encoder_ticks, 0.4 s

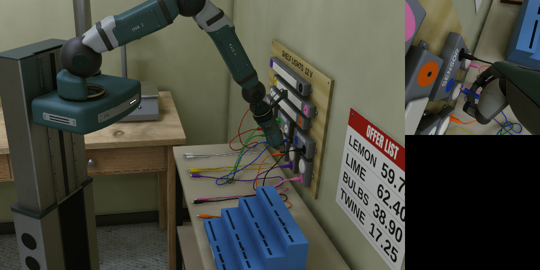R joints -38 56 93 5 115, 548 419 195, 11 79 -61, 41 -59 -69, 0, tips 18 36 106, 19 56 108, 7 45 63. Torso joints 901. Base. Camera 879 -1002 854, -37 83 -41, 91 41 2
1610,2691,3105,2104,3361,0,18,36,106,19,56,108,7,45,63,901,0,0,2048

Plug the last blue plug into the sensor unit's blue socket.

1606,2720,3062,2103,3403,0,21,59,91,24,33,90,7,45,63,901,0,0,2048
